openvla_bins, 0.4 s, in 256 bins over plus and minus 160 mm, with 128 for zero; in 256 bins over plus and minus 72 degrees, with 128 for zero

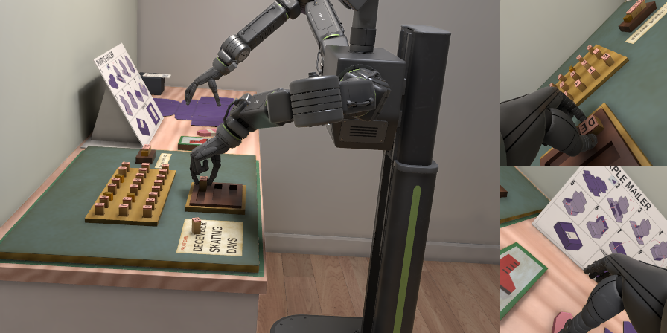R -150 -205 2038, -6 95 30, -100 -5 -2, 81, tips 13 -10 103, 18 89 104, 3 90 105, -11 90 102, -24 88 86. L -111 33 1517, -7 95 29, 100 7 3, 9, tips 13 -25 104, 13 -55 105, 6 -38 52, -9 -36 47, -18 -35 43. Base. Camera 1343, 6 -95 -30

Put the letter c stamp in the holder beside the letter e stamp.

128 128 128 128 128 128 255 128 128 128 128 128 128 128 128 128 128 128 128 128 128 128 129 121 126 128 128 128 33 128 129 128 128 127 128 128 128 128 128 128 128 128 128 128 128 128 128
